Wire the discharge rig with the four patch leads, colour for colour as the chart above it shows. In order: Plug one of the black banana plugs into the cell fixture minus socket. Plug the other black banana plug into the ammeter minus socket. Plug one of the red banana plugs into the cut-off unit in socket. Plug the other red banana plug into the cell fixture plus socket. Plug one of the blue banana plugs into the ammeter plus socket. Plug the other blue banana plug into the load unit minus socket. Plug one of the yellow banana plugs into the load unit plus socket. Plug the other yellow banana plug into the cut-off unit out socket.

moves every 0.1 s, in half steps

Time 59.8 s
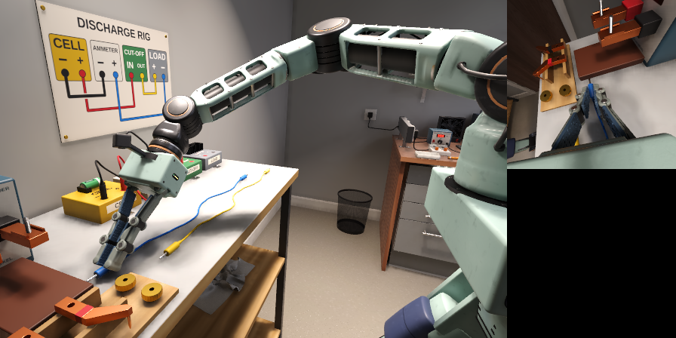C516 R445564350470571436409500542011e543478417

R504446522512492504500
R508432540522484507500
R511426568529476511500
R511428592537470515500
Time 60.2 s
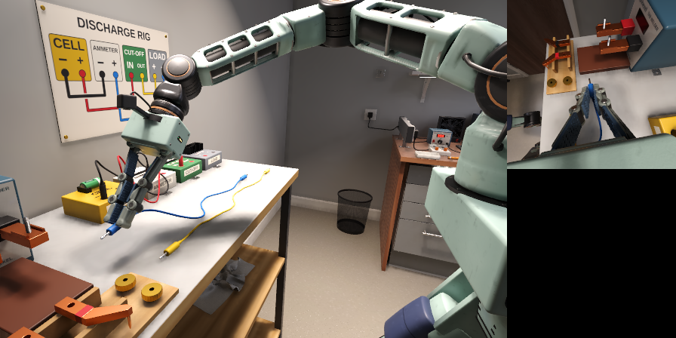C516 R447549362473580446405486527011e546465415

R513436608541466515500
R512450612543466514500
R511458617544466516500
R510466617546466518500
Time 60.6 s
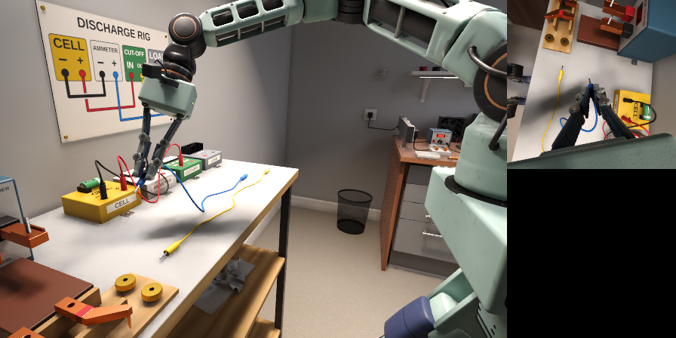C516 R450538386473591467405470495011e553454413

R506474614546466518500
R502482608546466516500
R500488604546466516500
R498492598546466518500
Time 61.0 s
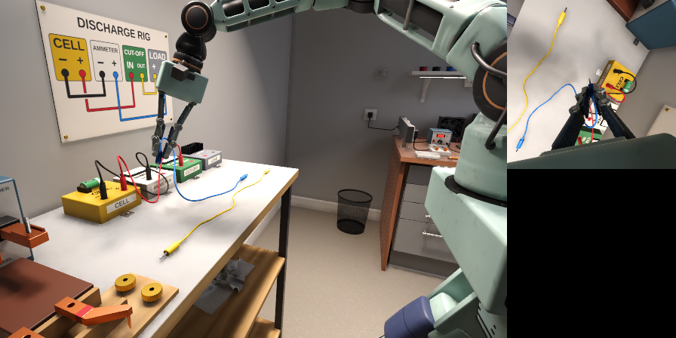C516 R450535410467594491415466459011e558449412

R494498591545466518500
R491502584545466518500
R489508576546466518500e524496507
R488514568546466518500
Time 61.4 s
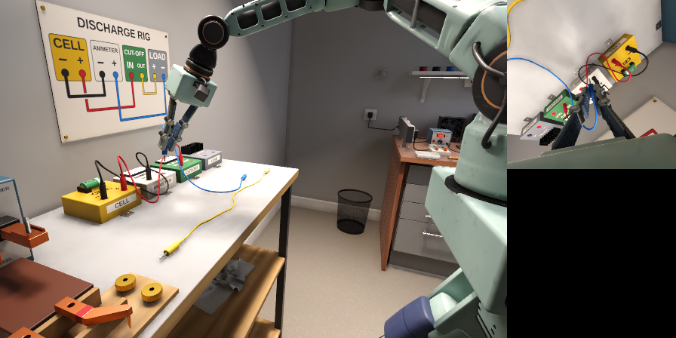C516 R448535428454588513434476429011e563448413

R485522560545466518500
R482524551545466518500
R483528536539470516500
R486530520532476514500e494506502
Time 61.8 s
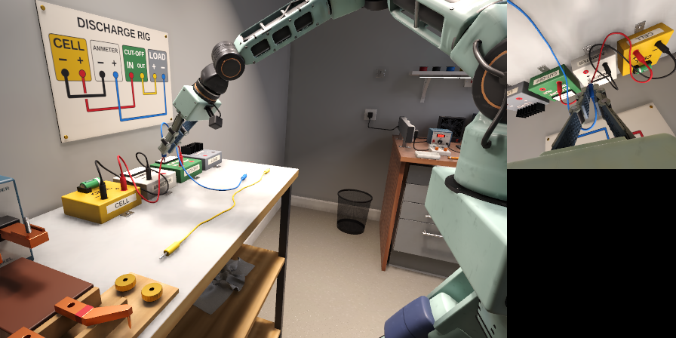C516 R445540438440576524454492411011e564447413

R489530510522484509500e502528518
R493530505512490504500
R496522501
R498512501
